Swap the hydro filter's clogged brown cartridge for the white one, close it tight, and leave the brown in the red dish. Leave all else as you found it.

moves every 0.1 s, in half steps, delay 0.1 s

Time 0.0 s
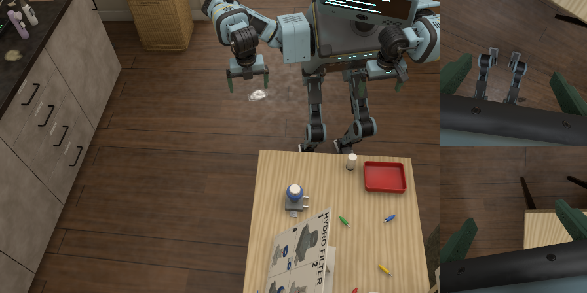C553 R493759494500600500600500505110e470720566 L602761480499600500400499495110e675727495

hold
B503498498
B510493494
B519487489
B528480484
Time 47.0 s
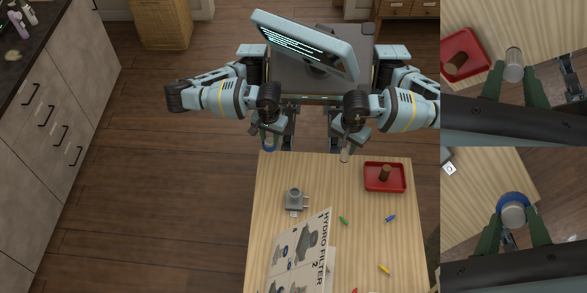C553 R508780449500600500411500546035e436739474 L566775432500600501428500570028e644738431

L412502448
L412504449
L412504449e410496498
L412504448
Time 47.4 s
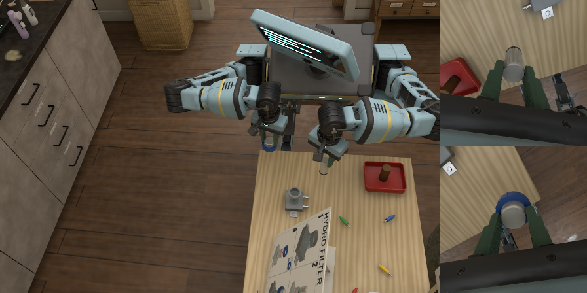C553 R508780449500600500411500546035e436739474 L547775421500600501428500570028e624737427

L412504449
L417506450
L431504459
L452502472
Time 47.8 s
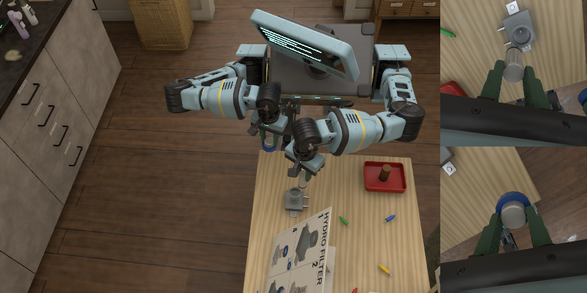C553 R508780449500600500411500546035e436739474 L529775410500600501428499569028e603738428

L476502484
L493502494
hold
L500500500
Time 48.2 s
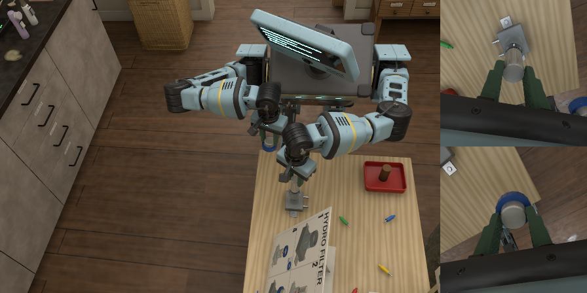C553 R508780449500600500411500546035e436739474 L524775407500600500428500569028e595739430

L500502500
L500512500
L500522500
L500526500
L500526500e505506496
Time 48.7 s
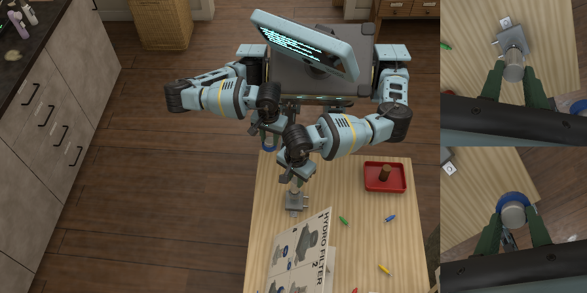C553 R508780449500600500411500546035e436739474 L524778407500600500428500569028e596740429

L500532500
L501538502
L500544500
L500542500
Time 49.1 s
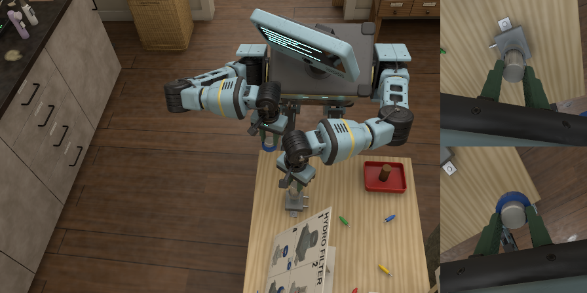C553 R508780449500600500411500546035e436739474 L524785407500600500428500569028e597743428

L500534500
L500522500
L500510500
L500504500
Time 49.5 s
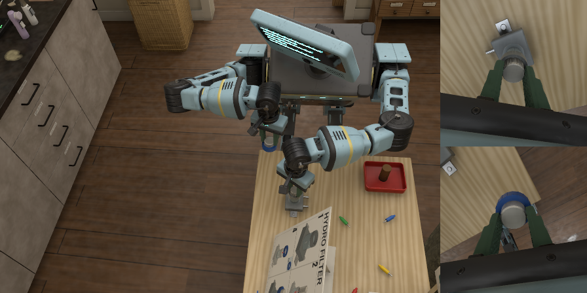C553 R508780449500600500411500546035e436739474 L524792407500600500428500569028e598747427

hold
hold
L500504500500500500524
hold
hold
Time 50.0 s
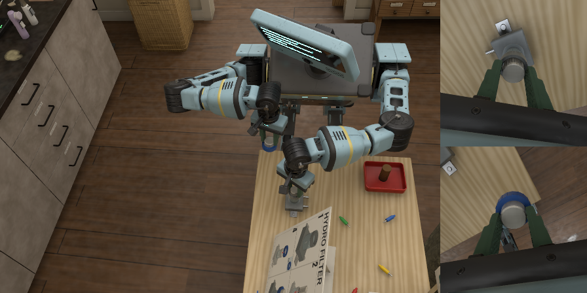C553 R508780449500600500411500546035e436739474 L524793407500600500428500569040e598747427

L500500500
hold
hold
L502474499
L508450503e503470507
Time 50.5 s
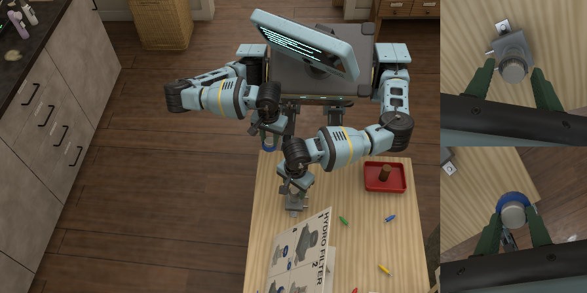C553 R508780449500600500411500546035e436739474 L524792407500600500428500569052e598747427

L533442517e534462503
L564450530
L584462537
R503500497500498500500 L592474540
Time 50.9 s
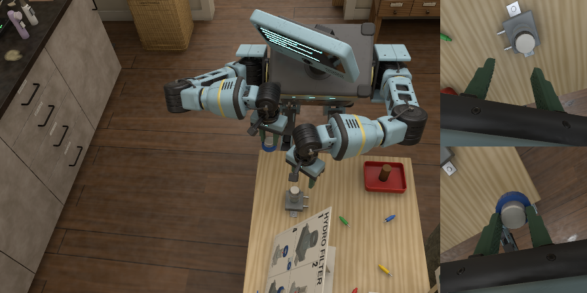C553 R508780449500600500411500546035e436739474 L534781412500600500428500569052e606741427

R507500480500484500500 L594480544
R516500459500470500500 L594478544e594486507
R523498441500456500500 L593478542e591488512
R529498428500444500500 L590480541e587492516
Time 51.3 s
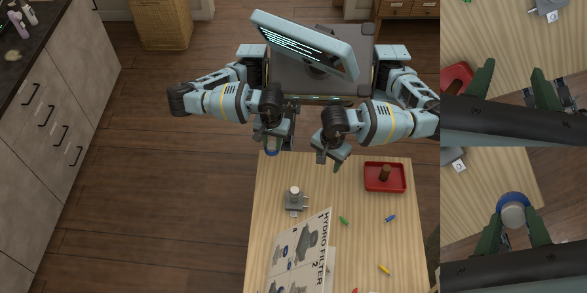C553 R510780443500600500405500532035e438740470 L554776421499600499428500569052e627738427

R531500422500440500500 L575486534
R530500421498440501500 L553488524
R530498421498440501500e552506459 L527494513
R528498421498440501500e552504464
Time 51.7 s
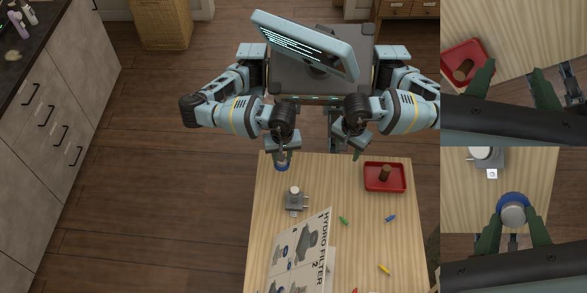C553 R517780426500600500401500487035e448743460 L568773428499600499428500569052e642737430

R530498421498440501500e557506464
R528502426500444500500e555510466
R522512443500456500500e542510476
R515520463497472499500
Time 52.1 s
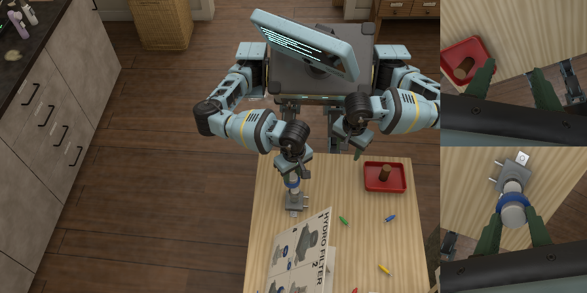C553 R523780410500600501415500447035e461745452 L568773428500600500428500569052e643737431

R506514482497486499500
hold
R500500500
hold
hold
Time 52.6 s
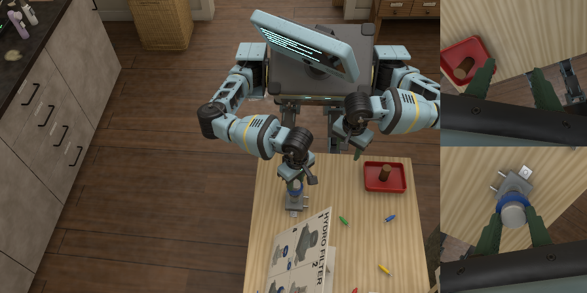C553 R524783407500600500421500439035e464746451 L568773428500600500428500569052e643737431

R500508500
R502516499
R502524499
R500528500
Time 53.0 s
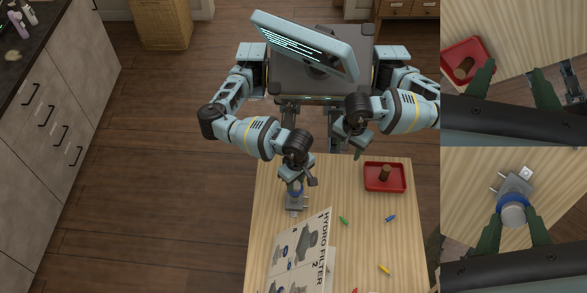C553 R525785407500600500421500439035e464747450 L568773428500600500428500569052e643737431

R498530501
R500528500
R500518500
hold
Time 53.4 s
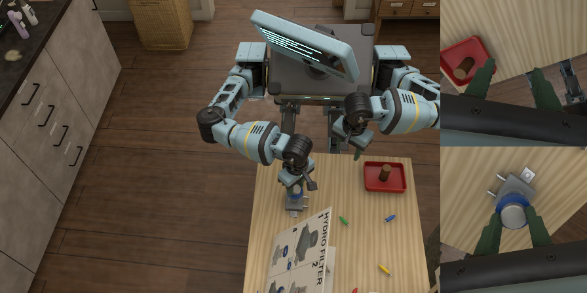C553 R525791407500600500421500439035e463751450 L568773428500600500428500569052e643737431

hold
R500502500500500500527
hold
hold
hold
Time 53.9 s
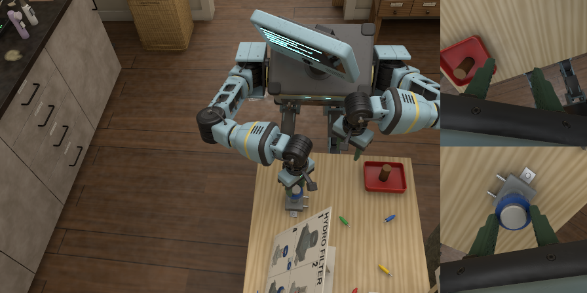C553 R525792407500600499421500439052e463751450 L568773428500600500428500569052e643737431

hold
hold
R499508498
R497524499
R497528499
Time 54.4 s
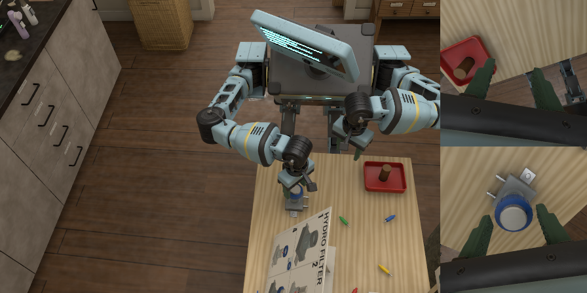C553 R524793407500600499421500439062e462752450 L568773428500600500428500569052e643737431

R500516500
R500504500500500500474
R500500500
hold
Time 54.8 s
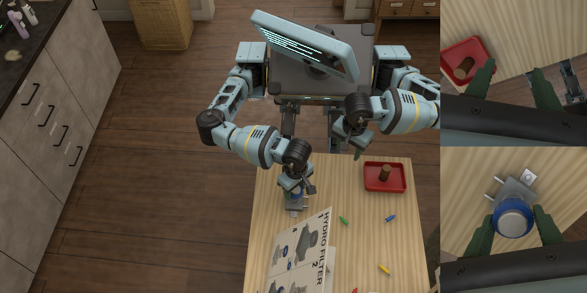C553 R524796407500600500421500439052e462754450 L568773428500600500428500569052e643737431

hold
R499500498500518500500e501488502 L500500500
R499502498500552500500
R499502498500582500500
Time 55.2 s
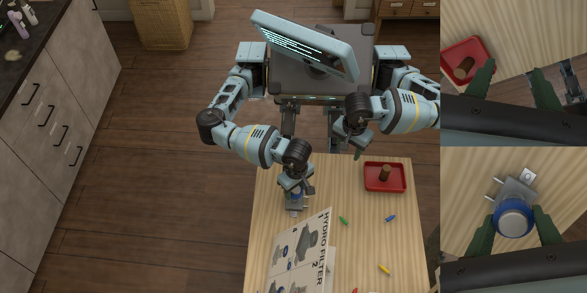C553 R524796407500600500415500447051e462753450 L568773428500600500428500569052e643737431

R499502498500604500500
R499502498500614500500e501488502
R499502498500616500500
R499502498499616498500e498490501
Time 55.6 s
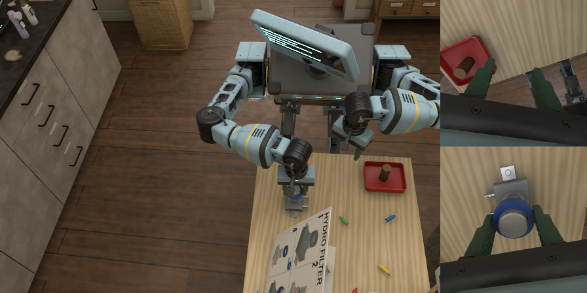C553 R524796407500600500403500522051e462752450 L568773428500600500428500569052e643737431

R499502498499618498500
R499502498499618498500e500484504
R499502498499618498500
R499502498499618498500
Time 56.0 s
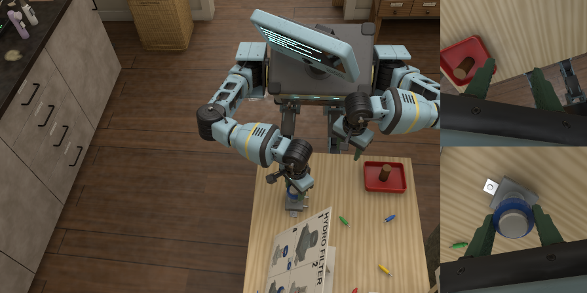C553 R524796407500600500455500589051e462749451 L568773428500600500428500569052e643737431

R499502498499616498500e496486506
R499502498499616498500
R499502498498618501500e502486504
R499502498500616500500e502480506
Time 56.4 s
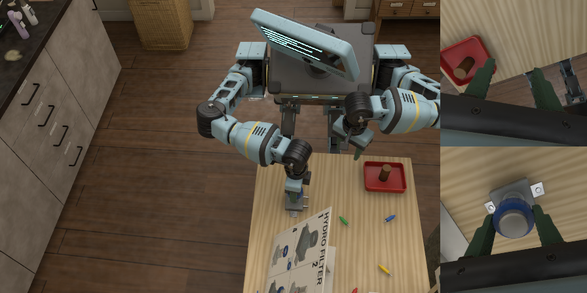C553 R524796407500600500540500591051e462746451 L568773428500600500428500569052e643737431

R499502498500616500500
R499502498498616501500
R499502498500616500500e502482506
R499502498500616500500
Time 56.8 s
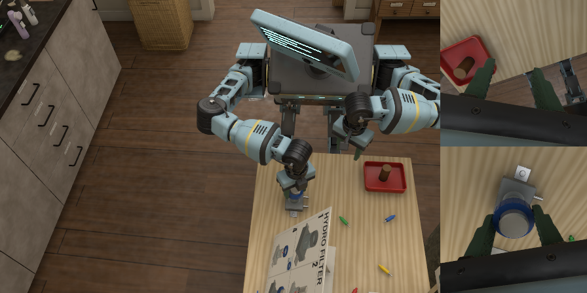C553 R524797407500600500596500527051e463743452 L568773428500600500428500569052e643737431

R499502498500616500500
R499502498500616500500e503480507
R499502498500618500500
R499502498500600500500
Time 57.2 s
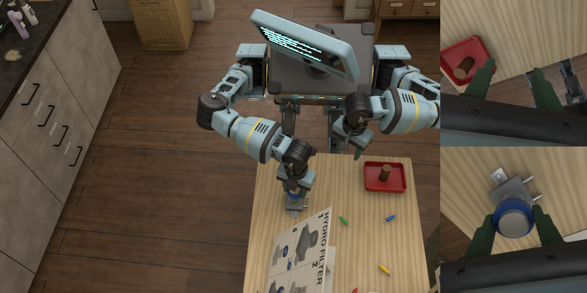C553 R524797407500600500582500443051e463739454 L568773428500600500428500569052e643737431

R499502498498570501500e502486506
R499502498498542501510
R499502498500518500500
hold
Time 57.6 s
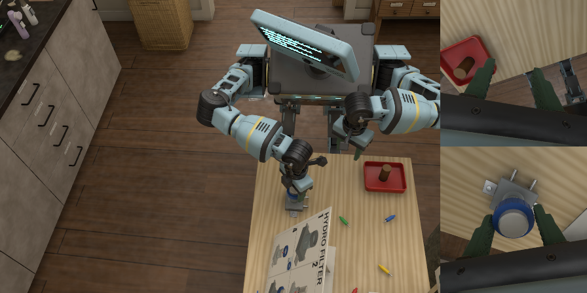C553 R524797407500600500548500412061e464736454 L568773428500600500428500569052e643737431

hold
R501500502498480501500
R500500500500448500500
R500500500500418500500e496514495
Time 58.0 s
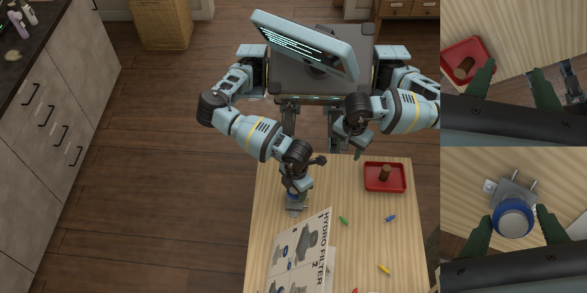C553 R524797407500600500557500418061e464736454 L568773428500600500428500569052e643737431

R500500500500398500500
R500500500500388500500e496516495
R499500498500384500500
R500498500500384500500e496518495
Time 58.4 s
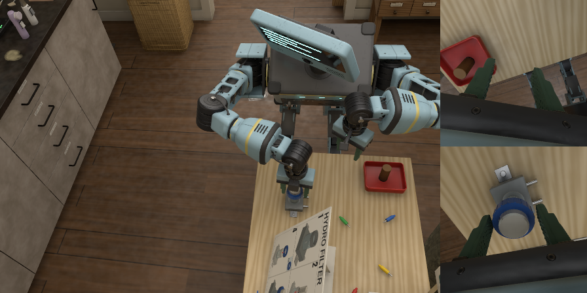C553 R524797407500600500598500481061e463740453 L568773428500600500428500569052e643737431

R500500500501384502500
R500500500499384503500e500512496
R500502500500384500500
R500500500500384500500e497514497
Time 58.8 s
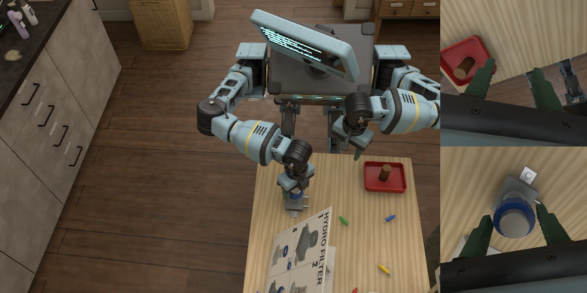C553 R524797407500600500577500564061e462744452 L568773428500600500428500569052e643737431

R500500500500384500500
R500500500500384500500e500514496
R500500500500384500500
R500500500498384501500e499508498
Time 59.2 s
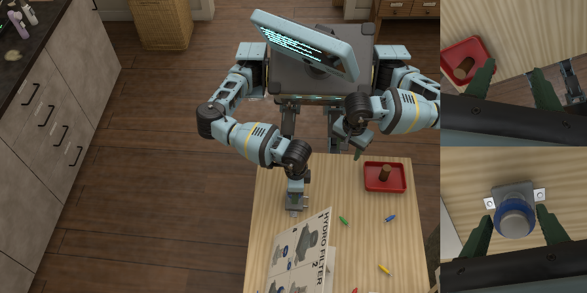C553 R524797407500600500500500600061e462747451 L568773428500600500428500569052e643737431

R500500500498384501500
R500500500499384503500
R500500500501384502500e500510496
R500500500500384500500
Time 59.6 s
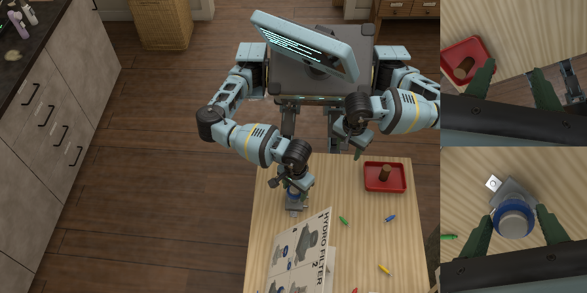C553 R524797407500600500423500564061e462750451 L568773428500600500428500569052e643738431

R500500500500384500500
R500502500501384502500e503510497
R500500500500384500500
R500498500500400500500e496504502
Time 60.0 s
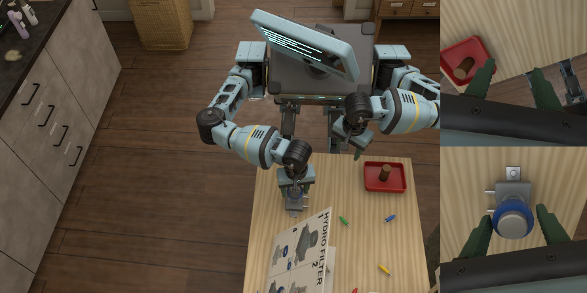C553 R524797406500600500402500481061e462753450 L568773428500600500428500569052e643737431

R500500500500430500500
R500500500500460500500
R500500500500484500500
R500500500
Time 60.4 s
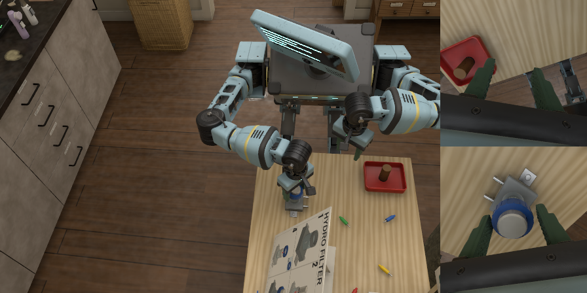C553 R524797407500600500420500439061e462754450 L568773428500600500428500569052e643737431

hold
R500500500500500500500
hold
hold
R500500500500500500475
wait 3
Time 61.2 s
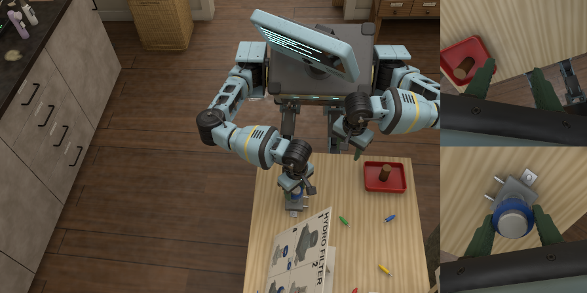C553 R524797407500600500421500439051e462754450 L568773428500600500428500569052e643737431

R497500499500518500500
R497500499500552500500
R497500499500582500500e499488503
R499500498500604500500
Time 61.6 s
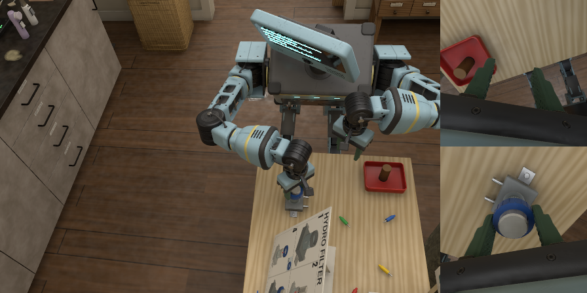C553 R524797407500600500411500454051e462754450 L568773428500600500428500569052e643737431

R499500498500614500500
R499500498500618500500e499488503
R499500498500618500500
R499500498500618500500
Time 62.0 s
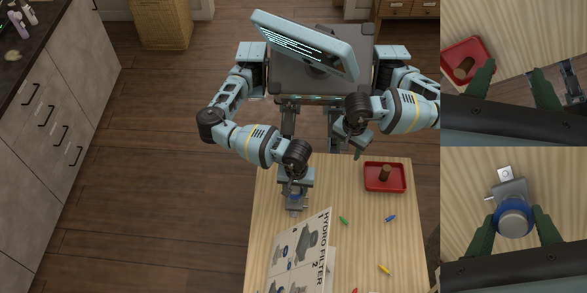C553 R524797407500600500406500533051e462751450 L568773428500600500428500569052e643737431

R499500498500616500500e500486504
R499500498500616500500
R499500498499618498500e500482504
R499500498499618498500
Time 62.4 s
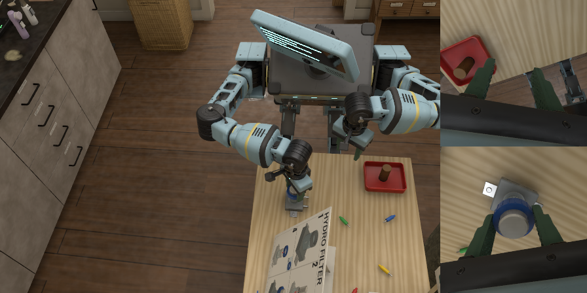C553 R524797407500600500465500594051e462749451 L568773428500600500428500569052e643737431

R499500498500616500500
R499500498500616500500e502486504
R499500498497618499500
R499500498498618501500e500482506
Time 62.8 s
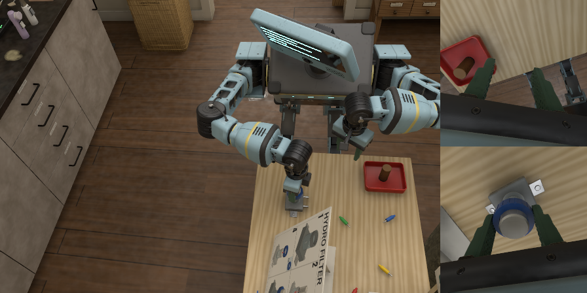C553 R524797407500600500550500587051e462746452 L568773428500600500428500569052e643737431

R499500498500616500500
R499500498499616498500e502480506
R499500498498616501500
R499500498500616500500
